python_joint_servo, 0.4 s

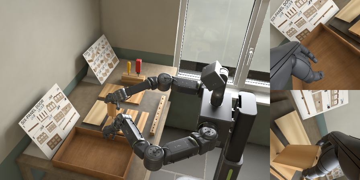R joints 99 -1 -108 45 -119 77 -139, 706 -78 982, 0 -53 -85, 100 0 0, 42, tips 13 2 105, 13 74 105, 5 38 52, -8 37 47, -19 35 43. L joints 90 47 -88 95 61 -69 53, 617 203 962, -1 0 -100, -100 0 1, 14, tips 13 -21 104, 13 -58 106, 5 -36 63, -9 -34 56, -18 -33 50. Torso joints 667. Base. Camera 164 1259 2134, 22 -78 -58, -96 -28 2
right.servo_j([1.722, -0.017, -1.886, 0.783, -2.071, 1.341, -2.423])
right.gripper.move(0.042)
right.move_thumb(0.013, 0.002, 0.105)
right.move_index(0.013, 0.074, 0.105)
right.move_middle(0.005, 0.038, 0.052)
right.move_ring(-0.008, 0.037, 0.047)
right.move_little(-0.019, 0.035, 0.043)
left.servo_j([1.574, 0.812, -1.530, 1.660, 1.069, -1.203, 0.931])
left.gripper.move(0.014)
left.move_thumb(0.013, -0.021, 0.104)
left.move_index(0.013, -0.058, 0.106)
left.move_middle(0.005, -0.036, 0.063)
left.move_ring(-0.009, -0.034, 0.056)
left.move_little(-0.018, -0.033, 0.050)
torso.move(0.667)
base.move(0.000, 0.000, 0.000)

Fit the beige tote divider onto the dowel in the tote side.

right.servo_j([1.718, -0.010, -1.889, 0.795, -2.074, 1.339, -2.414])
right.gripper.move(0.026)
right.move_thumb(0.014, 0.024, 0.103)
right.move_index(0.015, 0.054, 0.103)
right.move_little(-0.018, 0.035, 0.043)
left.gripper.move(0.013)
left.move_ring(-0.009, -0.034, 0.055)
